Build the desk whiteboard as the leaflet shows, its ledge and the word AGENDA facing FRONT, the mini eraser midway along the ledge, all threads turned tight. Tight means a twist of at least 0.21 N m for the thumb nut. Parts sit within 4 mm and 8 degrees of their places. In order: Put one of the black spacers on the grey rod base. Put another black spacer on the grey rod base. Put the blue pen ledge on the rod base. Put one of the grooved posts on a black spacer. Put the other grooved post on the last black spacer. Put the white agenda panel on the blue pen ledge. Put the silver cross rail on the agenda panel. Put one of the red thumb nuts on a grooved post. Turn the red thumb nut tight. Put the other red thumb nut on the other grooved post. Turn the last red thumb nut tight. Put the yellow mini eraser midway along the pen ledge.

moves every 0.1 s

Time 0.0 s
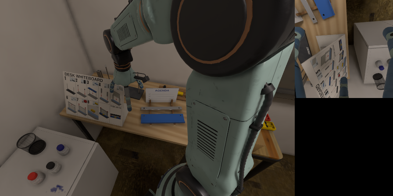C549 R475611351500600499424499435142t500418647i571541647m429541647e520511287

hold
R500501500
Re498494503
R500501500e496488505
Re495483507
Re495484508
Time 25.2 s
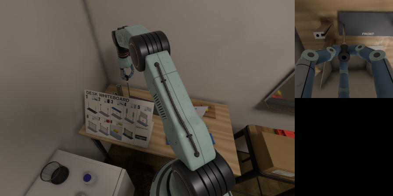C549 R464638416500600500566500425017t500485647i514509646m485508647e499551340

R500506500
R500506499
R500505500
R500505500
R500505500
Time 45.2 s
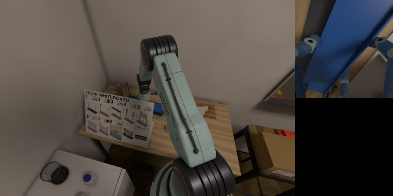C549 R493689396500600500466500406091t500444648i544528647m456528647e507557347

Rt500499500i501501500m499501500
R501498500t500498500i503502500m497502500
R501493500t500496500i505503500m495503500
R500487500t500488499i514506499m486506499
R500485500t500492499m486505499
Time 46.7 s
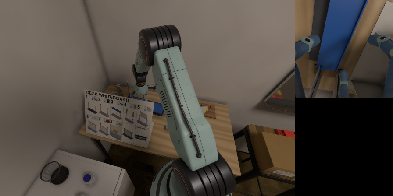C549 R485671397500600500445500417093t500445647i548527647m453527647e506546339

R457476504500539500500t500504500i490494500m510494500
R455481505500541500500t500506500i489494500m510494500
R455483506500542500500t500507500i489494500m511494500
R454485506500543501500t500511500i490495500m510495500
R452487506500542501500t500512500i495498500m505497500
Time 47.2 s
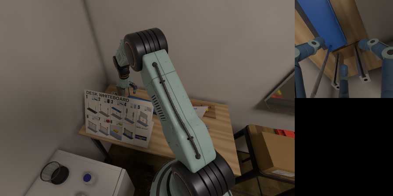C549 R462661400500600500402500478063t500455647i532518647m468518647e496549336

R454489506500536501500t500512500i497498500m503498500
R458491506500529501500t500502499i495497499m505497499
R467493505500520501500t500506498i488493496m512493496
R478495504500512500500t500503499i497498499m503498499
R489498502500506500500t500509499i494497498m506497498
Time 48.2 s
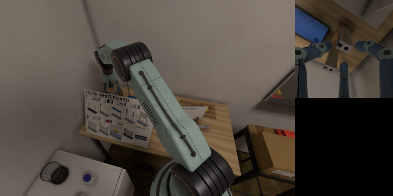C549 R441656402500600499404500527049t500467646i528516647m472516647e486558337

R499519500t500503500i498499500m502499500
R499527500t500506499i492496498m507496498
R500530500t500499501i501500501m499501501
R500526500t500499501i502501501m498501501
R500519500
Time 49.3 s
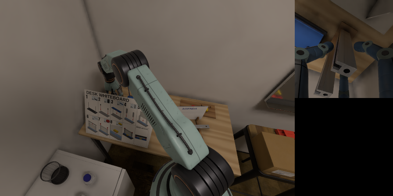C549 R441672402500600499404500527040t500472647i524514647m476514647e484567340

Ri491495500m509495500
hold
Rt500502499i496497499m505497499
Rt500503499i494496498m507496498
Rt500504499i491495497m509495497
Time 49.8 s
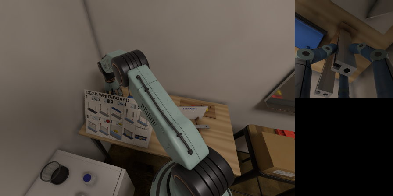C549 R441672402500600499404500527024t500478647i517509648m483509648e484566340

Rt500505499i489495497m511495496
Rt500506498i488495495m512494495
Rt500507498i486496494m514495494
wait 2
R500489500
R500477500
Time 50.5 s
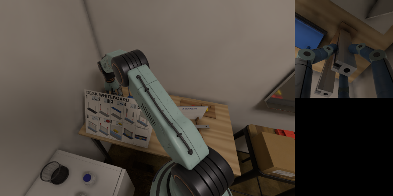C549 R441671402500600499404500527023t500479647i516509648m483509648e484566340

R501469501
R503466501
R506459504
R509454506500501500500
R511451508
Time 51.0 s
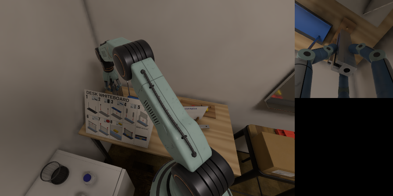C549 R443650404500600500404500527023t500479647i516509648m483509648e488556337

R512450509500501500500
R515450510499502500500
R516451512500503500500
R518452513
R521456515500502499500
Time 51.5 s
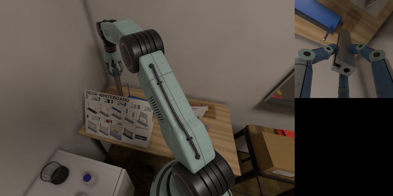C549 R450626409499600500405499530023t500479647i516509648m483509648e495548335

R525461518
R528469520500502500500
R526484519
R522499515
R513510509
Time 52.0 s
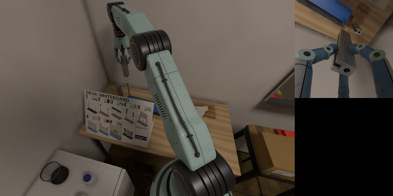C549 R463610419499600500406499533023t500479647i516509648m483509648e501551341

R504513503
R500509500
hold
hold
R500501495
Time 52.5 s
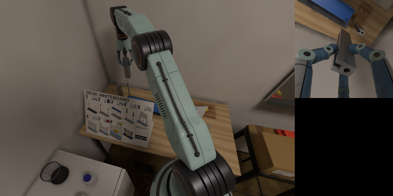C549 R465614420499600500405500533023t500479647i516509648m483509648e501551341

R499502489
R499501487
R500501489
R500501493
hold
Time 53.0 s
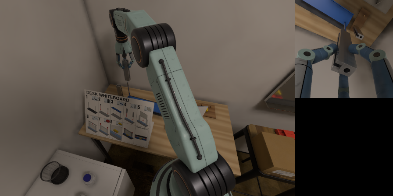C549 R465615415499600500406499533023t500479647i516509648m483509648e502545336

hold
hold
R500501500
R500502500
R500504501
R500504501
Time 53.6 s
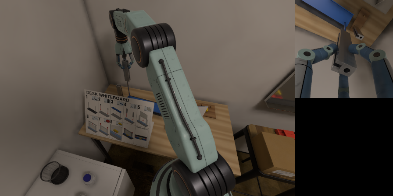C549 R465616415499600500406500533023t500479647i516509648m483509648e502545337

R500504500
R500504499
R500504500
R500503500
R500503500
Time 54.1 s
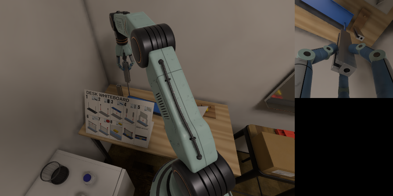C549 R465619415499600500406500533023t500479647i516509648m483509648e502545337

R500501500
hold
hold
R500508500499500500500
R500518501
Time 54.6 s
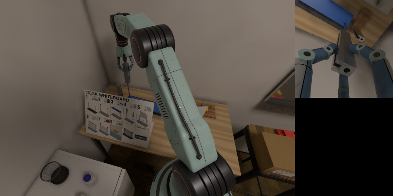C549 R465622415500600499405500533023t500479647i516509648m483509648e501546337

R500527501
R500532500
R500537500
R500541500
R500544500
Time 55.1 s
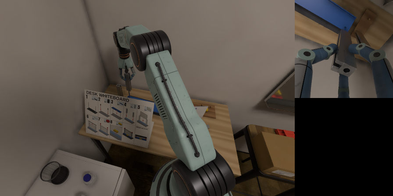C549 R465641415500600499406500533023t500479647i516509648m483509648e500551340

R500542500
R500537500
R500529500
R500521500
R500515499
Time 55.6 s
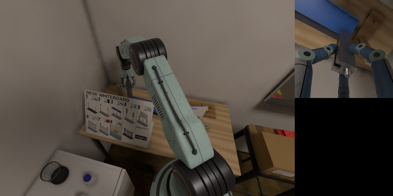C549 R465658415500600499406500533023t500479647i516509648m483509648e498558344

R500511500
R500509500
R500505500
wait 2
Rt500500499i499500499m501500499
Rt500500499i499500500m501500500
Rt500498500i501501500m498501500
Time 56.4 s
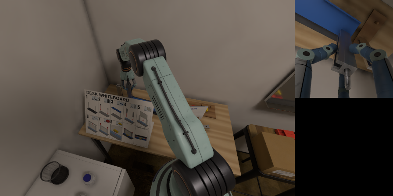C549 R465661415500600499406500533025t500478647i517509648m482509648e498560345

Rt500496500i503502500m497502500
Rt500490500i510506499m491506499
Rt500490500i513508499m488507499
Ri509505499m492505499
Ri504502499
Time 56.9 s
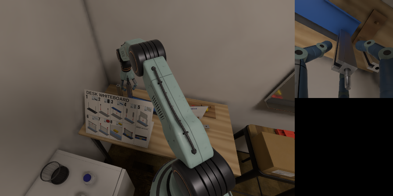C549 R465661415500600499406500533050t500467647i529516647m471516647e498560345

hold
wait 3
R500494500
R500483500
R500473500t500501499
R500466500
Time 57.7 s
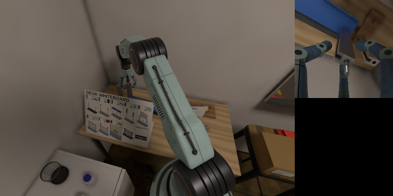C549 R465656415500600499406500533051t500467647i529516646m471516647e499557343

R500467500500501500500
R500473500500504500500
R498480501499513500500i499500500
R494482503499524500500
R490485505500534500500
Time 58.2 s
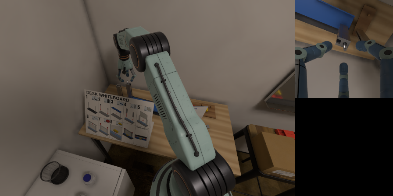C549 R464641416499600499411500546050t500468646i529516646m471516647e499552341

R488489506500540500500
R486494507500544500500
R486499507500544500500
R487502507500544500500
R487504506500545500500
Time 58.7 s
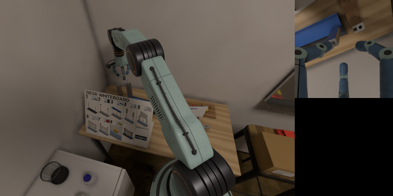C549 R458638419499600499468501595049t500468646i528516646m471516647e496559344

R488506504500544500500
R489508504500544500500
R490510504500544500500
R491511503500545500500
R492512502500545500500
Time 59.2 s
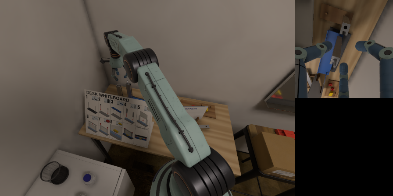C549 R451642421499600499556502583049t500468646i528516646m471516647e492568346

R493513502501544500500
R492513502501545500500
R493514501500545500500
R493516501500543500500
R494518500500542500500
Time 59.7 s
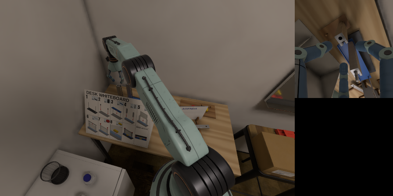C549 R447650422499600499599501514049t500468646i528516646m471516647e490576347

R494516500500535500500
R496513500500526500500
R498509500500516500500
R499504500
R499501500501501500500
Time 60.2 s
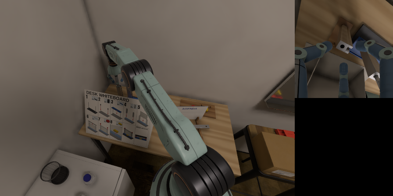C549 R445656422499600499596500473049t500468646i528516646m471516647e489580348

hold
R500500500500500500500
hold
R501500500
hold
